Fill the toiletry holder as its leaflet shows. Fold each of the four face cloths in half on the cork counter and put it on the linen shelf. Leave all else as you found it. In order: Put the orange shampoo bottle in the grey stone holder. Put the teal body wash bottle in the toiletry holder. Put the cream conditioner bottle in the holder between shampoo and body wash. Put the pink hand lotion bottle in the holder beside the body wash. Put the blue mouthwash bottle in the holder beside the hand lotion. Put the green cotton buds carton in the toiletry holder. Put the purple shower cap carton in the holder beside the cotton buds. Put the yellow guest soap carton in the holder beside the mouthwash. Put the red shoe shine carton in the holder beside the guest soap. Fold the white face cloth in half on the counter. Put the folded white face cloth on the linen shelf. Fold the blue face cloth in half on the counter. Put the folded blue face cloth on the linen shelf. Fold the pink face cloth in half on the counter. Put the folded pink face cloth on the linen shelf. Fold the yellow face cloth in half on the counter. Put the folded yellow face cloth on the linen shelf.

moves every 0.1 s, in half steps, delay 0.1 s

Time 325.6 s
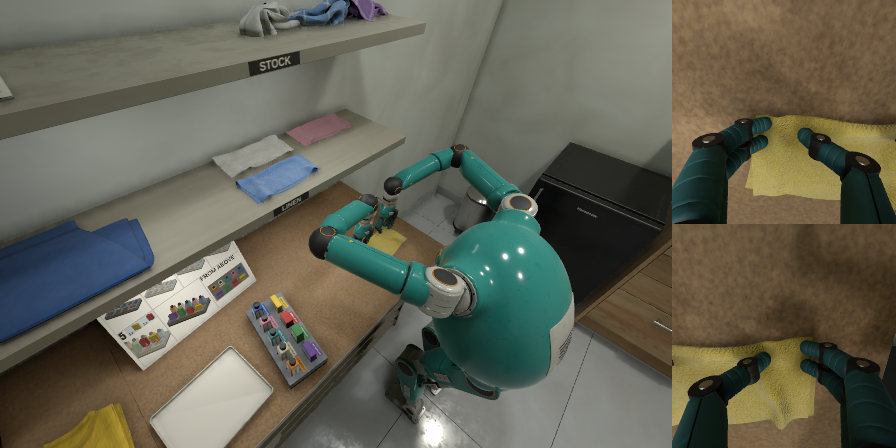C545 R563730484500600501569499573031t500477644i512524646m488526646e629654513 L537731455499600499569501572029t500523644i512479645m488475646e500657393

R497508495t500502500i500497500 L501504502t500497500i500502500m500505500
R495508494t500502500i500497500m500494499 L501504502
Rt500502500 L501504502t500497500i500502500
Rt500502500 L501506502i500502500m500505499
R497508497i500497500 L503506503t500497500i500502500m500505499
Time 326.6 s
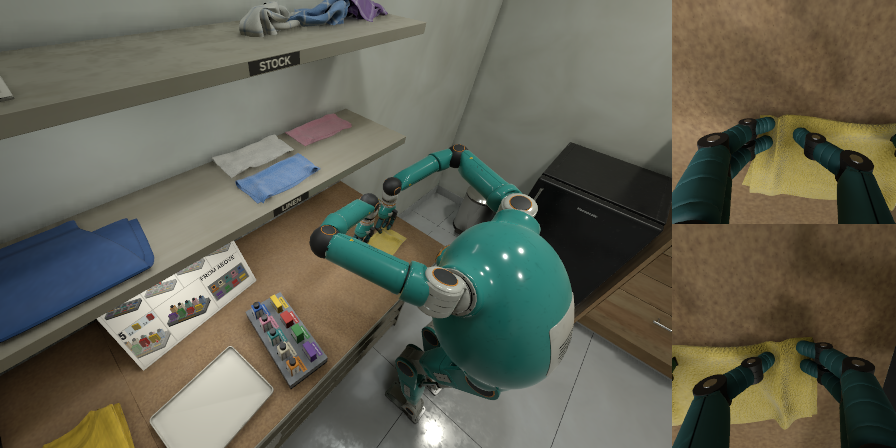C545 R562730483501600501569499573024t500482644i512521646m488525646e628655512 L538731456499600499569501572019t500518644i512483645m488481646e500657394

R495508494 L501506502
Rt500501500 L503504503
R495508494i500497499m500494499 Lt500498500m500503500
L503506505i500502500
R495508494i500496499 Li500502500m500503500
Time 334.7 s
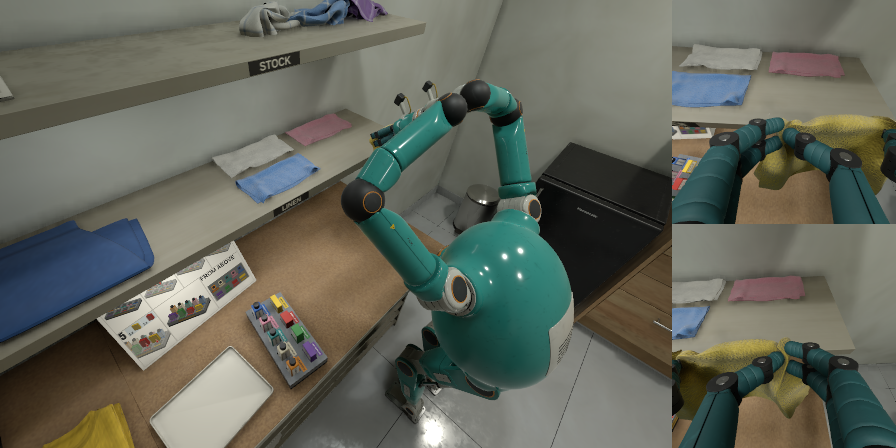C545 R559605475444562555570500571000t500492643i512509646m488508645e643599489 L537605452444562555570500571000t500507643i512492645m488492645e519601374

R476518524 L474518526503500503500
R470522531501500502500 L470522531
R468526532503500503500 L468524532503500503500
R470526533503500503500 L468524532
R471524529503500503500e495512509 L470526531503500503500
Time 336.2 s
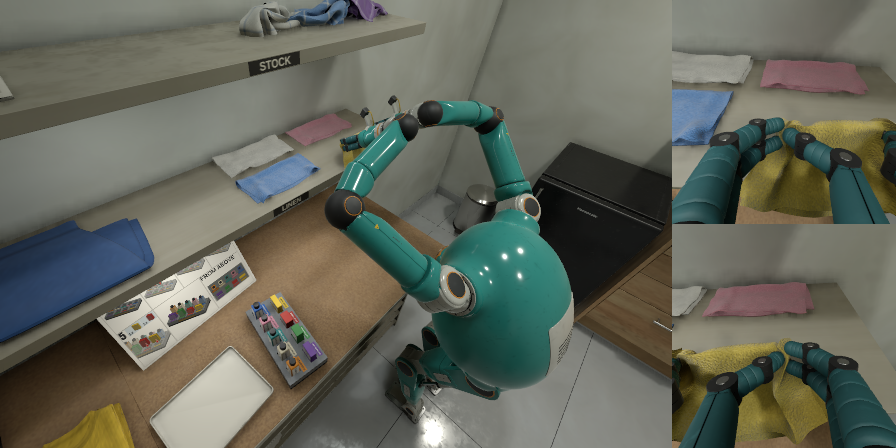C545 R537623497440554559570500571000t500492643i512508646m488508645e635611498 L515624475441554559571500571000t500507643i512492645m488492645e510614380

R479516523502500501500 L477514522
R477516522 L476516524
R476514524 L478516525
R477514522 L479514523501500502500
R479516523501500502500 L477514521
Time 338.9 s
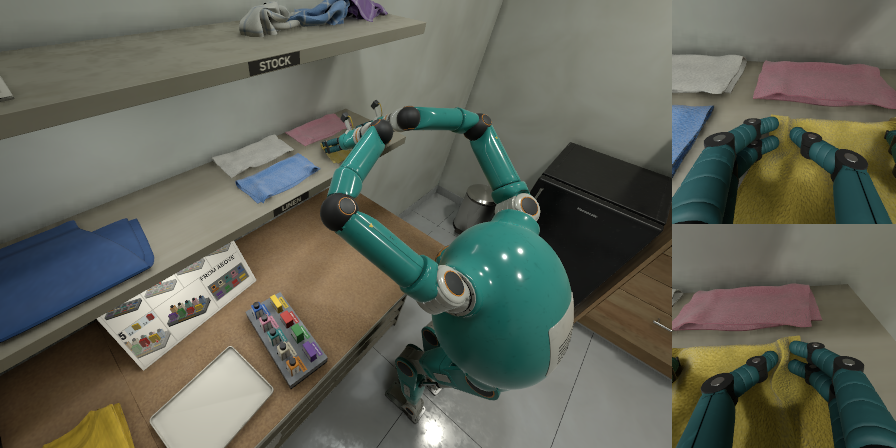C545 R526631510440553560570500571015t500483646i512516647m488514646e630617500 L502632486440553560571500571015t500517646i512484647m488485646e508620383

R503502505i500503500m500510501 Lt500503500i500496500m500491501
R503502505t500497500i500504500m500510501 L496502499t500503500i500496500m500491500
R503502505t500496500i500504500m500509501 L497502497t500504500i500496500m500492500
R503502505t500496500i500504500m500508501 L495500496i500497500m500493500
R503502505t500496500i500504500m500508501 Lt500504500i500496500m500493500
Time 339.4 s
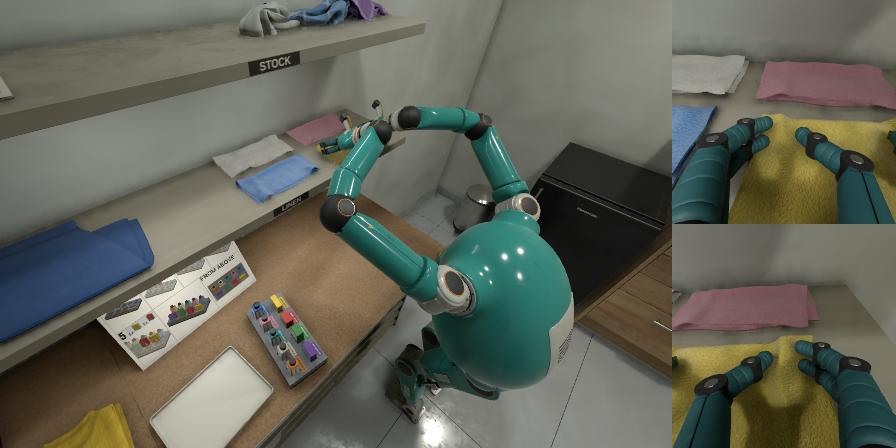C545 R527631511440553560570500571028t500478646i512521647m488525647e631618501 L501632485440553560571500571028t500522646i512479647m488475646e507620382

R503502505t500497500i500504500m500507500 L496500499t500503500
R503502505t500496500i500504500m500508500 L496502499t500505500i500495500m500495500
R503502505i500503500 L496502499
R503502505t500496500i500503500m500506500 L497500497t500503500i500497500m500496500
L497500497t500502500i500498500
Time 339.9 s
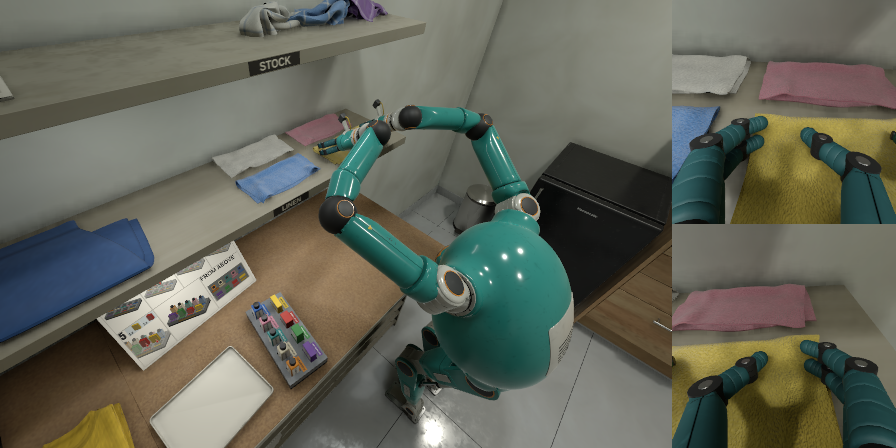C545 R528631512440553560570500571039t500473646i512526647m488531646e632618501 L500632484440553560571500571039t500528646i512473647m488470646e507620382

R501502504m500504501 L496500499m500497501
Rm500503501 Lm500499501
hold
Rm500502501 Lm500501501
Lm500501500
R499500502m500502502e503492497 Lm500501500
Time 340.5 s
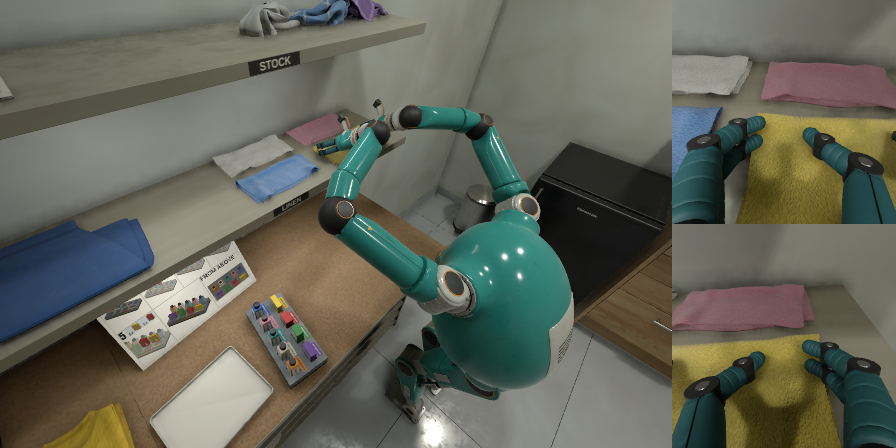C545 R528631512440553560570500571042t500470646i512528647m488530646e632618502 L499632484440553560571500571042t500529646i512472647m488469647e507620382

R499494502m500501502 L500494500m500502500
R502486501m500501501 L500486500
R502476501 L502476499m500502500
R505468497500500500500i500501500m500499499 L504468495t500501500i500499500m500501500
R509466490m500498499 L507466490
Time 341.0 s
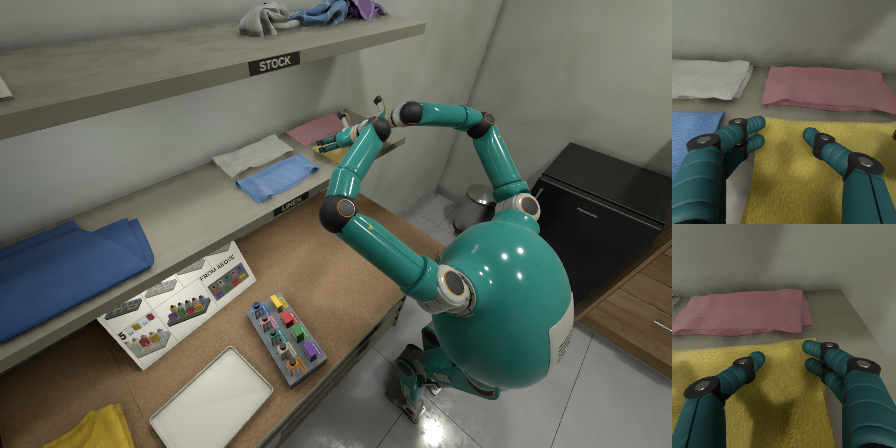C545 R529627513440553560571500571042t500470646i512528647m488531647e633615500 L500627483440553560571500571041t500530646i512472647m488471647e508618381

R515464485t500497500i500503500m500501499 L513466483499500498500t500503500i500497500m500497500
R528464477499500498500 L523466471
R541466468497500497500t500497500i500504500m500503500 L533468459499500498500t500503500i500496500m500496500
R546468463497500497500t500497500i500504500m500503500 L539468453497500497500t500503500
R547468460497500497500t500497500i500504500m500503500 L539470453t500504500i500496500m500497500
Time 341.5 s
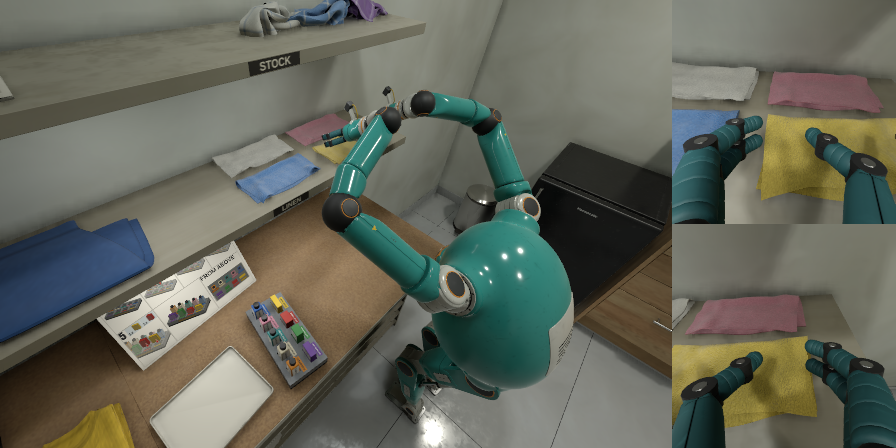C545 R537617505441555559570500571048t500467646i512532647m488532647e637610498 L507618474441555559571500571048t500533646i512468647m488468647e509614377

R547472461497500497500t500496500i500504500m500504500 L538472455497500497500t500504500i500496500m500496500
R547474461497500497500t500496500 L539474453495500496500
R550480456495500494500t500495500i500505500m500505500 L542480448495500496500t500504500i500495500m500495500e512478474
R555486454e528480489 L545486444497500497500e510480472
R556488452497500497500t500495500i500505500m500505500e532480491 L546488442497500495500t500505500i500495500m500495500e508482473
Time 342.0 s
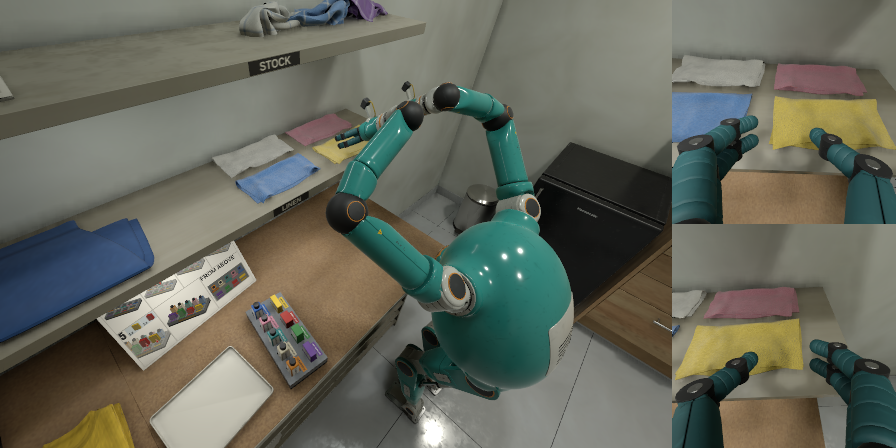C545 R551612494442559557570500571059t500461646i512538647m488538647e644606496 L518612461442558557571500571059t500538646i512462647m488462647e512608371

R556488452495500496500 L548488443495500494500
R555490454495502494500t500495500i500505500m500505500 L546490442t500506500i500495500m500494500
R555490454495502494500 L546492442495500496500t500504500m500496500
R558490452t500494500i500506500m500506500 L546490442495500496500t500506500i500494500m500494500
R555490454497500497500t500496500m500504500 L545490444497500497500t500504500i500496500
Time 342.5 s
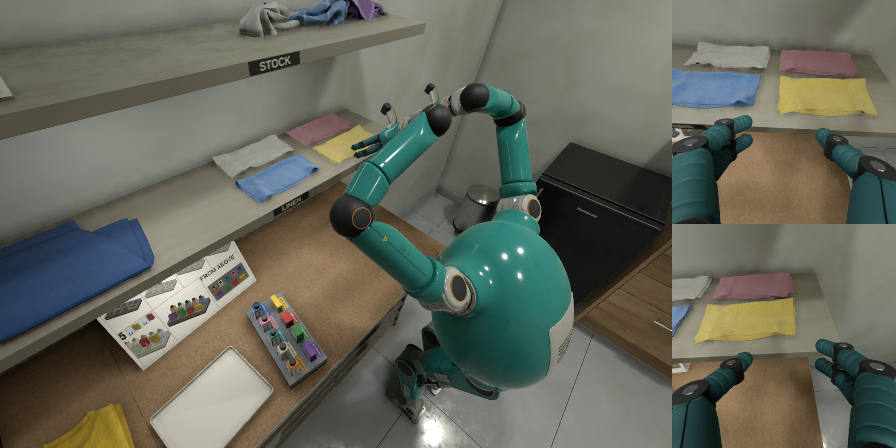C545 R567609481445562555571500571072t500455646i512544647m488544647e651601494 L531609445445562555571500571072t500545646i512456647m488456647e514604365

R544492463497500497500t500496500i500505500m500504500 L538492455497500497500t500504500i500495500m500496500
R531494473497500497500m500503500 L526494468497500497500i500497500
R516496488 L513498485
hold
R500500500
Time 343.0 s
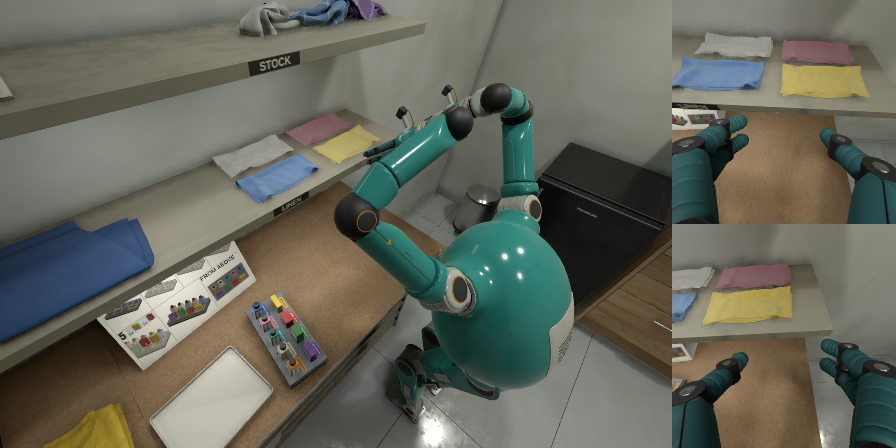C545 R574607475446564554571500571080t500451646i512548647m488548647e654600492 L537608437446564554571500571080t500549646i512452647m488452647e516602363

hold
hold
hold
hold
hold
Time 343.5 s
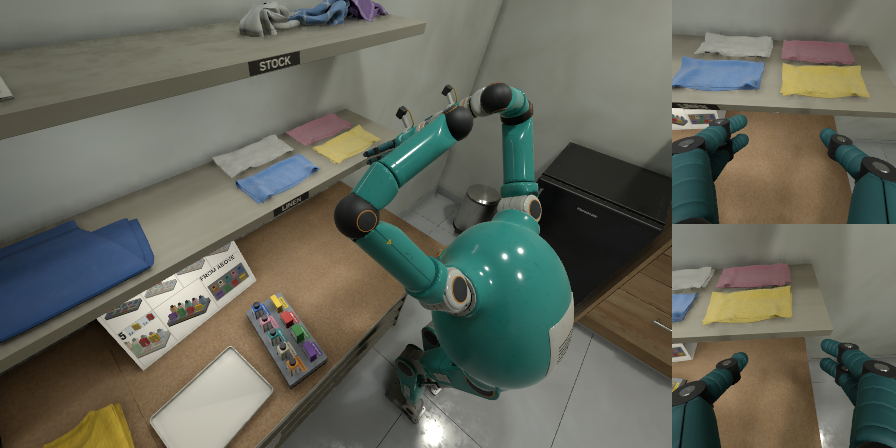C545 R574607475446564554571500571080t500451646i512548647m488548647e654600492 L537608437446564554571500571080t500549646i512452647m488452647e516602363

hold
hold
hold
hold
hold
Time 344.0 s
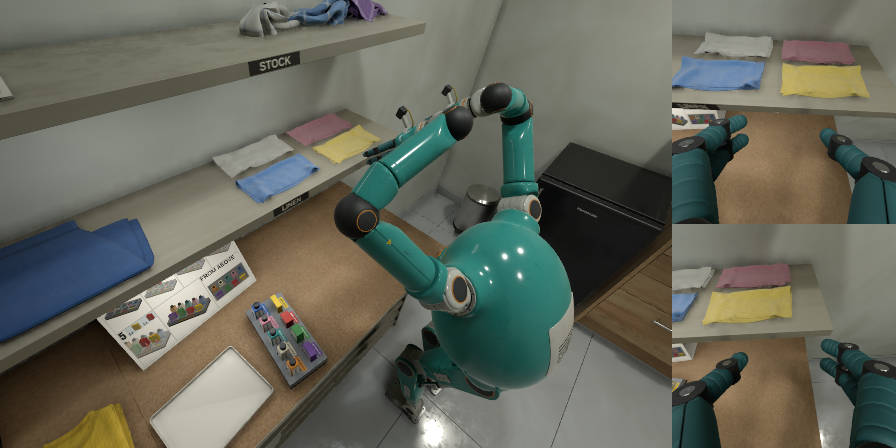C545 R574607475446564554571500571080t500451646i512548647m488548647e654600492 L537608437446564554571500571080t500549646i512452647m488452647e516602363

done
